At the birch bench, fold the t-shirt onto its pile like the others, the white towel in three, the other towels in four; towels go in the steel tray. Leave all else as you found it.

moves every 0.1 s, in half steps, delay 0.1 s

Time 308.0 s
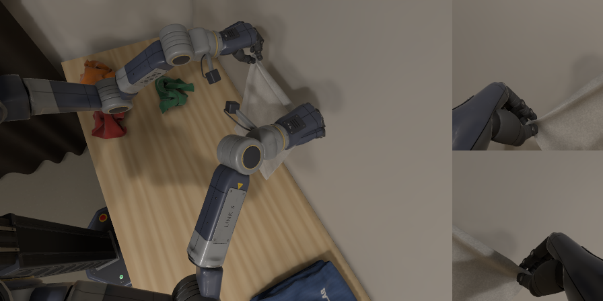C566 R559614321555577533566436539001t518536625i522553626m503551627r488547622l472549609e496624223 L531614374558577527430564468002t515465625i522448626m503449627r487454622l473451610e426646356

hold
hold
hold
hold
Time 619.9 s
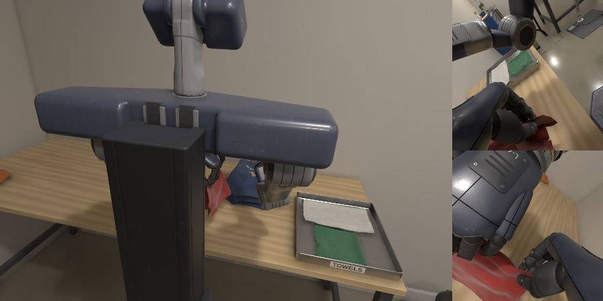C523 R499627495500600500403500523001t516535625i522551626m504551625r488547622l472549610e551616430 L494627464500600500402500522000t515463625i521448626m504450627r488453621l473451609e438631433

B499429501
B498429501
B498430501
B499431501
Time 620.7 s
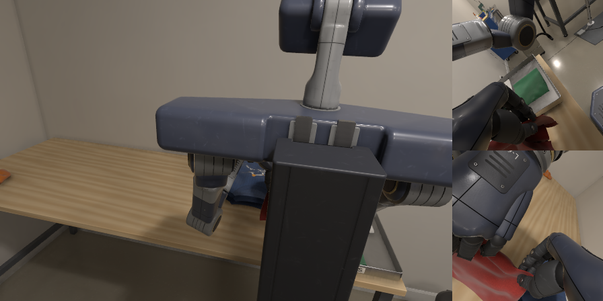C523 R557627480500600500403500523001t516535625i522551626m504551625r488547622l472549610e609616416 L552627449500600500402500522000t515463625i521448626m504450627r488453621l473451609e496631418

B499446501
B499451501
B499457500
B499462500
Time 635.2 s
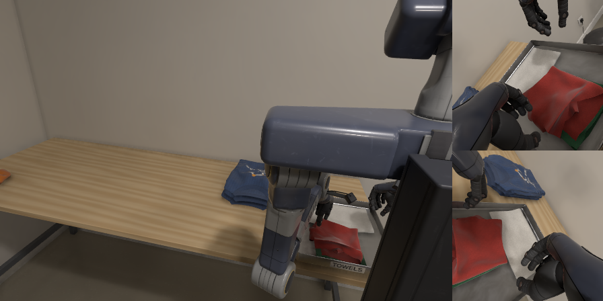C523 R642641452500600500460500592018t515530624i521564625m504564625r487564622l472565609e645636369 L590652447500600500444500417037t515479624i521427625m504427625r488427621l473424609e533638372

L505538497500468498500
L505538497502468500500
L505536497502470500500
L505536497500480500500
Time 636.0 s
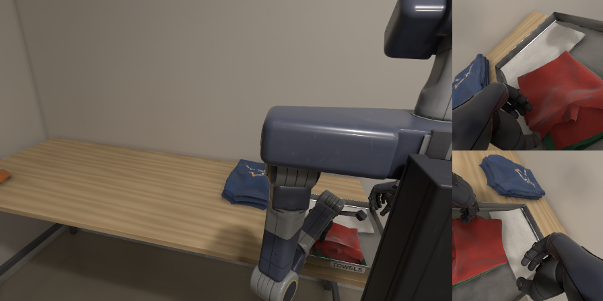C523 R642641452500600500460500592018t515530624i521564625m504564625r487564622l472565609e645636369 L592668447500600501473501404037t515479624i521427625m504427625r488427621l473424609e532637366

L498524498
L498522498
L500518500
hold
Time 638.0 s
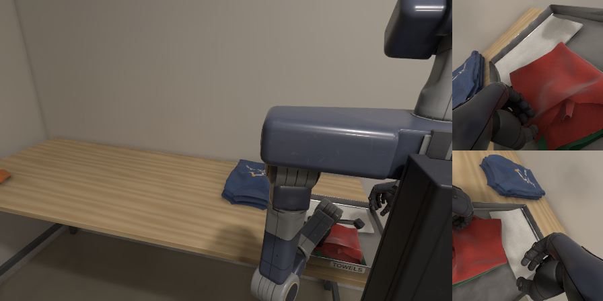C523 R642641452500600500460500592018t515530624i521564625m504564625r487564622l472565609e645636369 L592675447500600501473501404008t516466624i521442625m504444626r488444622l472442610e532636364

Lt499496500i500505500m500506500r500505500l500506500
Lt500496500i500505500m500506500r500505500l501506500
Lt500495500i500506499m500505499r500505500
Lt500494500i500506499
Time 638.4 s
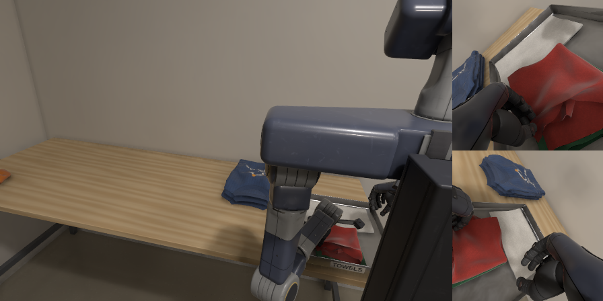C523 R642641452500600500460500592018t515530624i521564625m504564625r487564622l472565609e645636369 L592675447500600501473501404000t515464625i521447626m504450627r488450622l472449610e532636364

Lt500493500i500506499
Lt501493498i499504499m500505498
Lt501488496i499507498m500506498
Lt501485494i499509496m501506497
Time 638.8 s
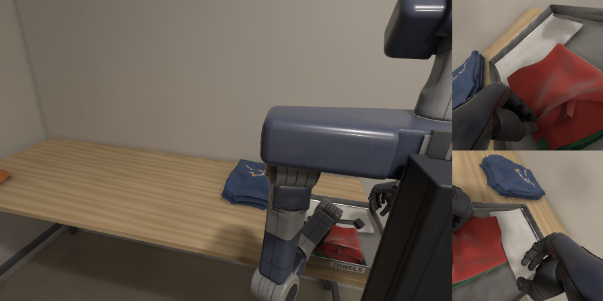C523 R642641452500600500460500592018t515530624i521564625m504564625r487564622l472565609e645636369 L592675447500600501473501404000t515462626i521448626m504452626r488453622l473451610e532636364

Li499509497
L500498500
hold
L500500500
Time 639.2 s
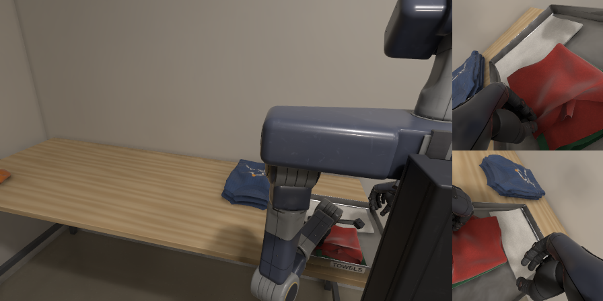C523 R642641452500600500460500592018t515530624i521564625m504564625r487564622l472565609e645636369 L593674447500600501473501404000t516462625i522449626m504454625r488453622l473451610e532636365

L500500500
L500500502
hold
hold
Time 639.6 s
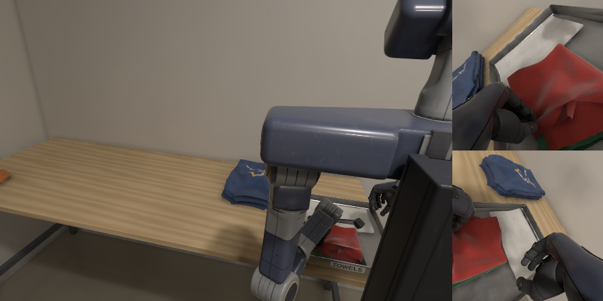C523 R642641452500600500460500592018t515530624i521564625m504564625r487564622l472565609e645636369 L593675448500600501473501404000t516462625i521449626m505454625r488453622l473451610e532637365

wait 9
L500492498
L500484498
L501480496
L503478496
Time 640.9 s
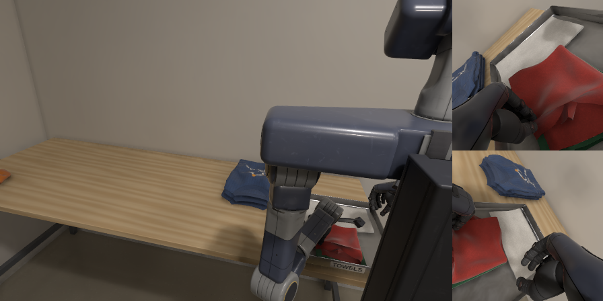C523 R642641452500600500460500592018t515530624i521564625m504564625r487564622l472565609e645636369 L593673448500600501473501404000t516462625i521449626m505454625r488453622l473451610e532637366

L505476495
L505472493502500498500
L505466493
L508466491504500499500
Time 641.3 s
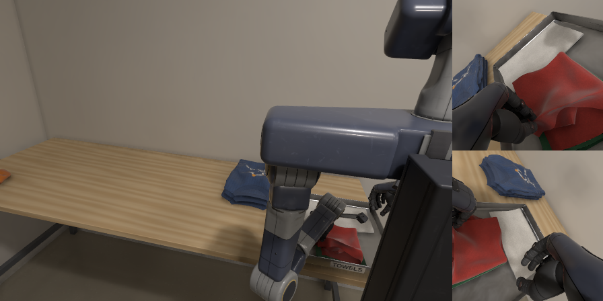C523 R642641452500600500460500592018t515530624i521564625m504564625r487564622l472565609e645636369 L594667447501600502473502404000t516462625i521449626m505454625r488453622l473451610e532637367

L510466492504500499500
L510464492504500499500
L508464491
L505468493502500498500
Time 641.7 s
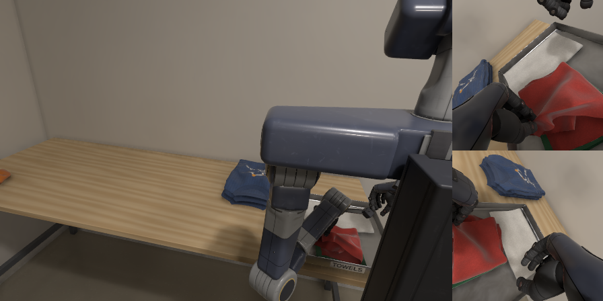C523 R642641452500600500460500592018t515530624i521564625m504564625r487564622l472565609e645636369 L596659445501600505473505404000t516462625i521449626m505454625r488453622l473451610e532637371

L503480494502500498500
hold
hold
hold
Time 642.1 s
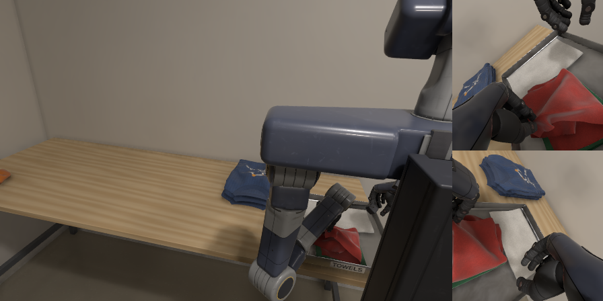C523 R642641452500600500460500592018t515530624i521564625m504564625r487564622l472565609e645636369 L597656445502600506473507404000t516462625i521449626m505454625r488453622l473451610e532637371

hold
hold
L500500500
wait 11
R514494488502504500500 L504484501502500500500
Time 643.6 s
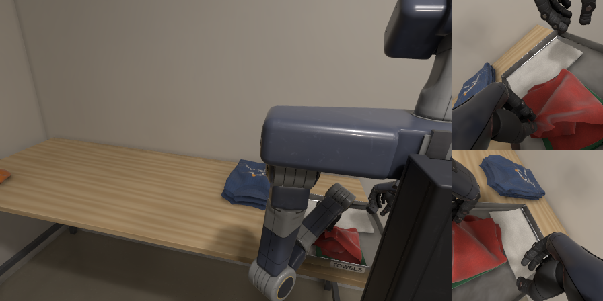C523 R642641452500600500460500592018t515530624i521564625m504564625r487564622l472565609e645636369 L597656445502600506473507404000t516462625i521449626m505454625r488453622l473451610e532637372

R531492477504510501500 L508468501504500499500
R536492472504510501500 L510460502504500499500
R535492474504510501500 L510462502504500499500
R535490474504510501500 L511462504504500499500
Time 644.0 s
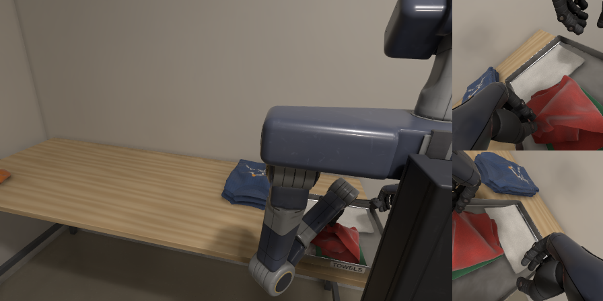C523 R649640447499600503467497594018t515530624i521564625m504564625r487564622l472565609e644637365 L599649446503600510473510404000t516462625i521449626m505454625r488453622l473451610e532638379

R535490474504510501500 L509462504
R535492476504510501500 L509462504504500499500
R533492475506510501500 L510462502504500499500
R529492475506508501500 L510458502504500499500
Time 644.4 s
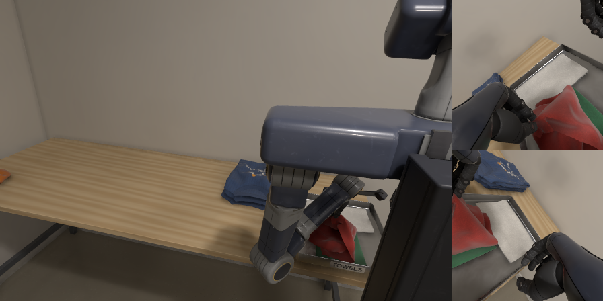C523 R657638442499600507475493596018t515530624i521564625m504564625r487564622l472565609e642637361 L602640447503599512473513405000t516462625i521449626m505454625r488453622l473451610e534637388

R523490476506506501500 L508454503507500497500e510492548
R514490478506504501500 L505450505509500497500
R510490479506500501500 L505448505511500498500
R507488481506500501500 L506446503511500496500
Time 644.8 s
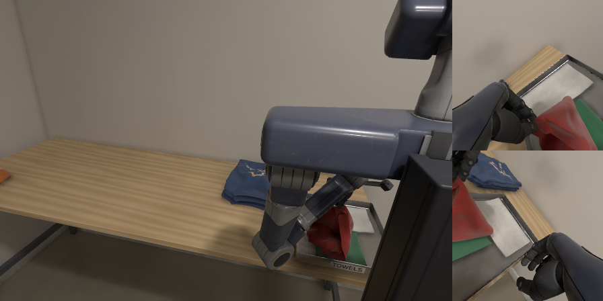C523 R661636438498599512477488597018t515530624i521564625m504564625r487564622l472565609e641638358 L604630449505598519473519406000t516462625i521449626m505454625r488453622l473451610e536635398

R506488481506500501500 L506444503513500496500
R506490481506500501500 L506444503513500496500
R506490481508500501500 L506446503511500496500
R506490481508500501500 L503446505511500496500
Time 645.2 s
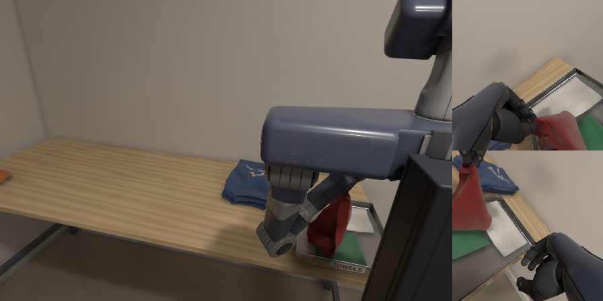C523 R662634434497598517478483596018t515530624i521564625m504564625r487564622l472565609e639638356 L605618450508596527474529408000t516462625i521449626m505454625r488453622l473451610e540633406

R503490482506500501500 L503444505513500496500
R501490486506500501500 L501444504513500496500
R500492488 L500444502513500496500
R499494492504500501500 L499444504515500497500e516478535
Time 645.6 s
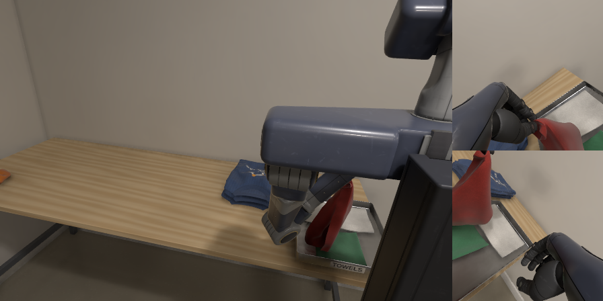C523 R663632432496598521478479595018t515530624i521564625m504564625r487564622l472565609e637638354 L606605452511592537475538411000t516462625i521449626m505454625r488453622l473451610e545629414

R499494494504500501500 L497446504515500497500e514478535
R497494493504500501500 L495446503515500497500e515478531
R497494493504500501500 L497444504515500495500e517478529
R497496491504500501500 L497444504513500494500e517476529
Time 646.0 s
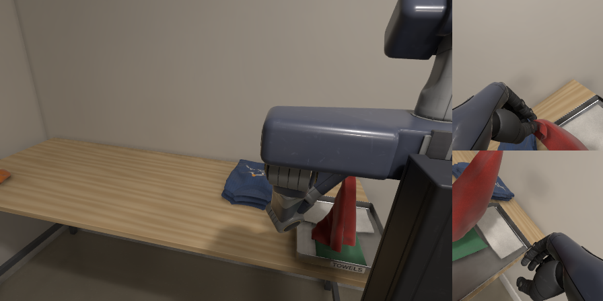C523 R663631431495597524478476594018t515530624i521564625m504564625r487564622l472565609e636638352 L606593454513587547476549416000t516462625i521449626m505454625r488453622l473451610e548624421

R497496491 L497446504513500496500
R497494493504500501500 L498444502515500497500
R499494494 L498448502515500497500
R499496496502500500500 L498468502509500497500
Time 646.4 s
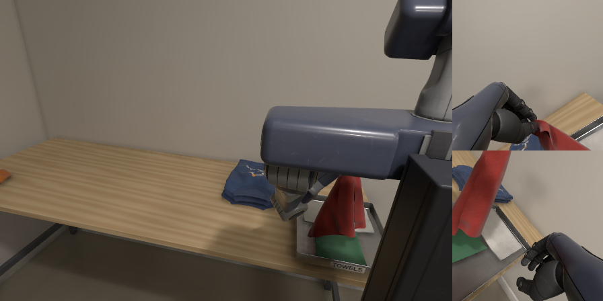C523 R663630429495596526478473594018t515530624i521564625m504564625r487564622l472565609e635638351 L606581455515582556478558422000t516462625i521449626m505454625r488453622l473451610e552618427

hold
hold
hold
hold
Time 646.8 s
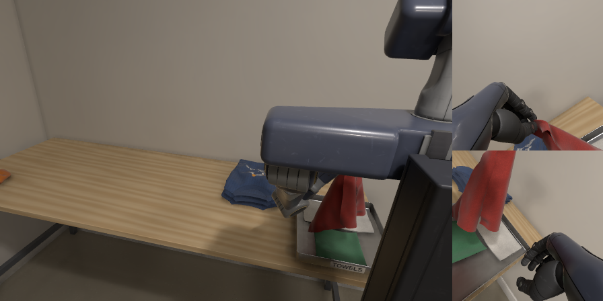C523 R663630429495596527478473594018t515530624i521564625m504564625r487564622l472565609e635638351 L606580455516581557478559422000t516462625i521449626m505454625r488453622l473451610e553617427

hold
hold
B500504500
B500511500
